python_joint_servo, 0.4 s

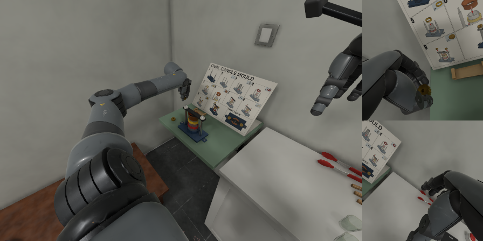R joints 113 42 -62 84 -99 98 -114, 500 69 394, 0 0 -100, 100 0 0, 96, tips 17 -13 122, 29 106 124, 6 107 125, -18 107 121. L joints 28 83 -27 76 69 -55 27, 601 638 112, 0 1 -100, -91 -42 -1, 20, tips 17 -29 124, 25 -64 124, 6 -65 125, -13 -42 57. Torso joints 626. Camera 104 66 542, 49 60 -63, 77 -64 0
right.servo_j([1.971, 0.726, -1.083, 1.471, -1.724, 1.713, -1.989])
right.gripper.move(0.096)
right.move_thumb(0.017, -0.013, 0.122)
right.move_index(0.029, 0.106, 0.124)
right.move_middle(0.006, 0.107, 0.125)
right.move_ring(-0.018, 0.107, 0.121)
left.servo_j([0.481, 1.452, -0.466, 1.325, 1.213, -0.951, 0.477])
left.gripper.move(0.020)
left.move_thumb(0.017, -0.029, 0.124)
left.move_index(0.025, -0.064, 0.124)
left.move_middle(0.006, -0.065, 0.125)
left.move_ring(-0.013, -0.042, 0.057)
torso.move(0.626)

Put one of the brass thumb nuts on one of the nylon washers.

right.servo_j([1.970, 0.727, -1.083, 1.474, -1.724, 1.713, -1.988])
left.servo_j([0.419, 1.630, -0.406, 1.636, 1.089, -1.228, 1.090])
left.gripper.move(0.004)
left.move_thumb(0.018, -0.039, 0.122)
left.move_index(0.025, -0.061, 0.124)
left.move_middle(0.006, -0.058, 0.123)
left.move_ring(-0.013, -0.043, 0.056)
